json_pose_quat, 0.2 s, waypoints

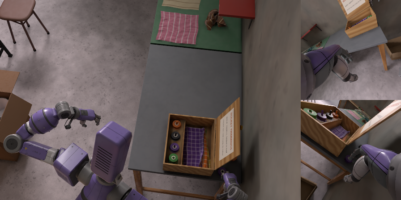R 479 -466 881, -1 0 -100, 84 54 0, 57, tips 15 11 124, 24 83 125, 6 82 125, -10 40 66. L 317 302 950, 0 0 -100, -79 61 0, 49, tips 15 -14 124, 24 -79 126, 6 -79 125, -10 -40 66. Base. Camera -103 -427 2583, 39 29 -87, 59 -81 -1
{"right": {"position": [0.479, -0.466, 0.881], "rotation": [0.003, -0.478, -0.878, -0.001], "gripper": 0.057, "thumb": [0.015, 0.011, 0.124], "index": [0.024, 0.083, 0.125], "middle": [0.006, 0.082, 0.125], "ring": [-0.010, 0.040, 0.066]}, "left": {"position": [0.317, 0.302, 0.950], "rotation": [0.000, 0.441, -0.898, 0.002], "gripper": 0.049, "thumb": [0.015, -0.014, 0.124], "index": [0.024, -0.079, 0.126], "middle": [0.006, -0.079, 0.125], "ring": [-0.010, -0.040, 0.066]}, "base": [0.000, 0.000, 0.000]}

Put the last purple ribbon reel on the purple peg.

{"right": {"position": [0.500, -0.461, 0.872], "rotation": [0.000, -0.474, -0.880, 0.002], "middle": [0.006, 0.083, 0.125]}, "left": {"gripper": 0.050, "thumb": [0.015, -0.015, 0.124], "middle": [0.006, -0.078, 0.125]}}
